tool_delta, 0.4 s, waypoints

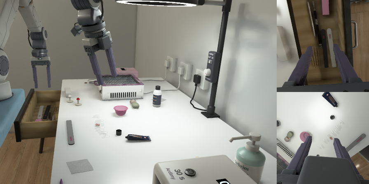R -91 189 738, 23 96 18, -61 28 -74, 51. L -447 340 1097, 8 98 -19, -97 4 -23, 48. Camera 1136, 1 30 95, 100 -5 0

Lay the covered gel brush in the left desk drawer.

R500500500500500500500 L502504488500500500503
